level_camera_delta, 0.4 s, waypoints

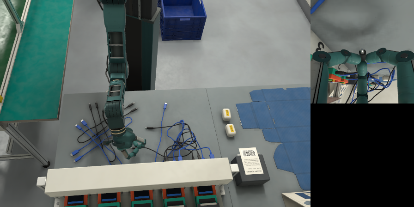R -27 1044 410, 53 85 -3, 40 -22 89, 6, tips 0 -12 137, 14 8 137, -6 3 136. Base. Camera 1086, 4 85 52, 100 -4 0

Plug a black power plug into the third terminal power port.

R487499539501476501494t500506496i491495493m504498496 B500500500
